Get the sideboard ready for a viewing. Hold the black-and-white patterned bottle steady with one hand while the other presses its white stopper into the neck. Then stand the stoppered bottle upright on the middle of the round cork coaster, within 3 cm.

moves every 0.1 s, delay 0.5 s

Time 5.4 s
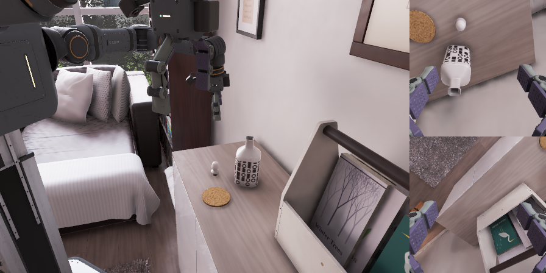C528 R493538350500600500547500588106e415507359 L514603480512599509505491599106e441544522

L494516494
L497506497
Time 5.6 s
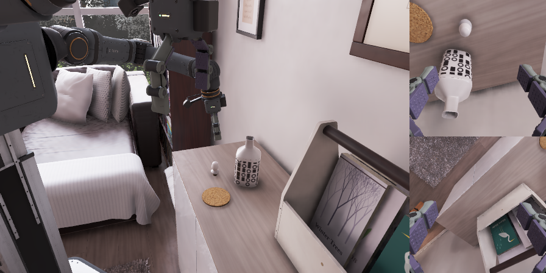C528 R493538350500600500547500588106e415507359 L513620477518598508493494600106e438557522

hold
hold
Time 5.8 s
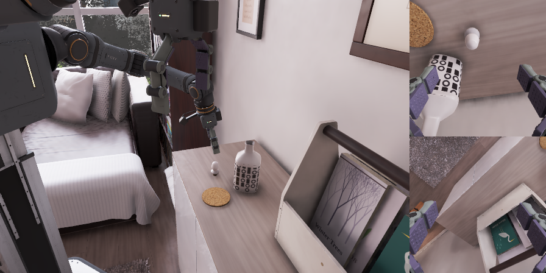C528 R493538350500600500547500588106e415507359 L510631474522597507484497599106e434567520

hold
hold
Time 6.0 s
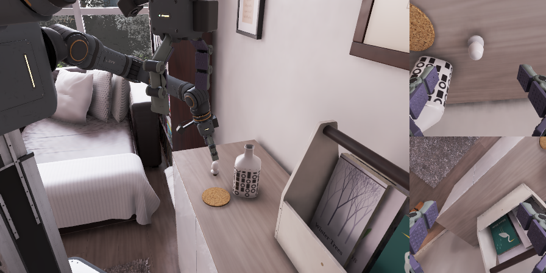C528 R493538350500600500547500588106e415507359 L509636472525597506480499598106e431572519

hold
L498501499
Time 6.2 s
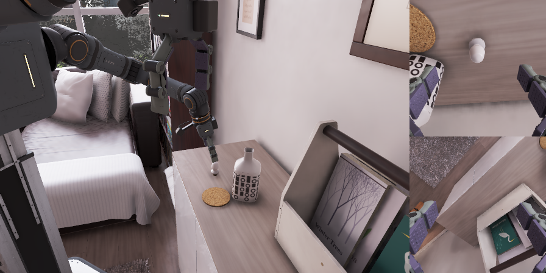C528 R493538350500600500547500588106e415507359 L508637472525597506479500598106e431574519

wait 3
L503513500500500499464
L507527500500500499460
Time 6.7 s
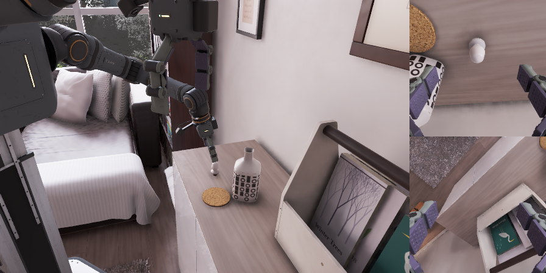C528 R493538350500600500547500588106e415507359 L508636472525597506479500598106e431573519

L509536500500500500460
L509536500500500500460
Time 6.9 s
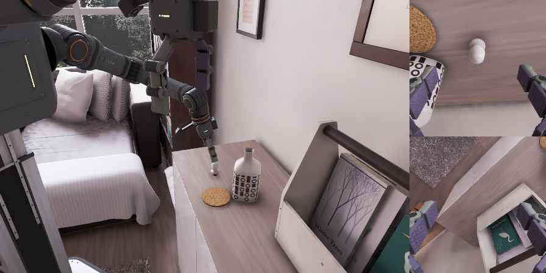C528 R493538350500600500547500588106e415507359 L508637472525597506479500598106e430573519

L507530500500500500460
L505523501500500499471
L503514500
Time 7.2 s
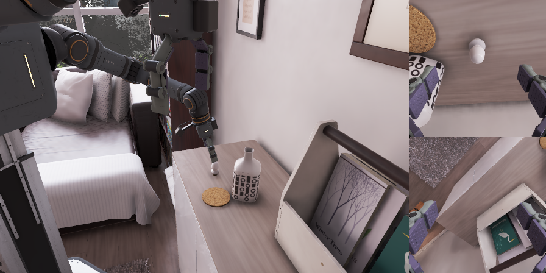C528 R493538350500600500547500588106e415507359 L508637472525597506479500598106e430574519

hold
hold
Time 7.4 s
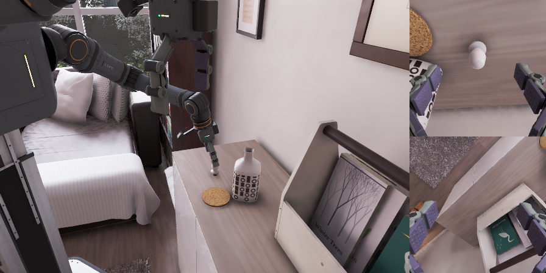C528 R493538350500600500547500588106e415507359 L510643472525597505479500598094e428582514

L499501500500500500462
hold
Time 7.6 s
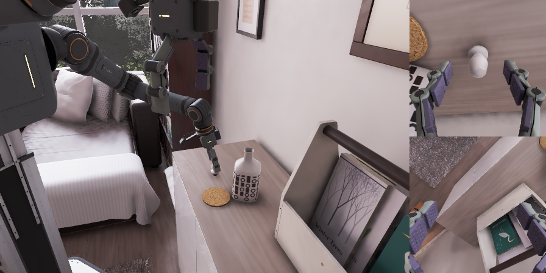C528 R493538350500600500547500588106e415507359 L512649472524597505479500598066e427588510

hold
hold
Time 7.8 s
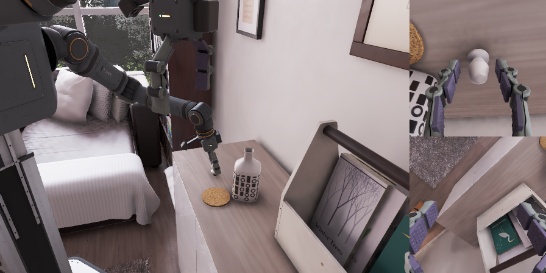C528 R493538350500600500547500588106e415507359 L512651473525597505479500598052e427590508

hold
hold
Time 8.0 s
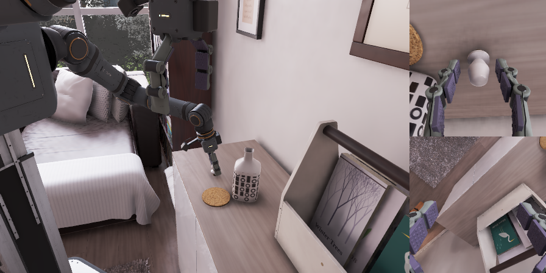C528 R493538350500600500547500588106e415507359 L513652473525597505479500598050e426590508

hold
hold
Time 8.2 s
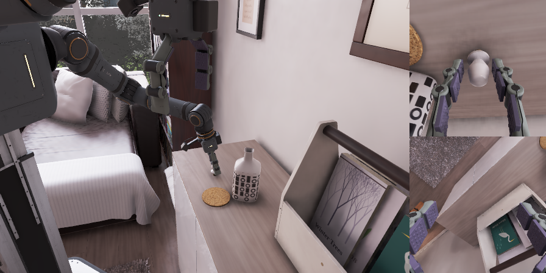C528 R493538350500600500547500588106e415507359 L512652473525597505479500598035e426590508

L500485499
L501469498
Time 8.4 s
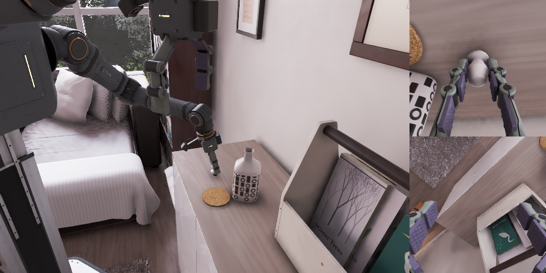C528 R493538350500600500547500588106e415507359 L512652473525597505479500598026e426590508

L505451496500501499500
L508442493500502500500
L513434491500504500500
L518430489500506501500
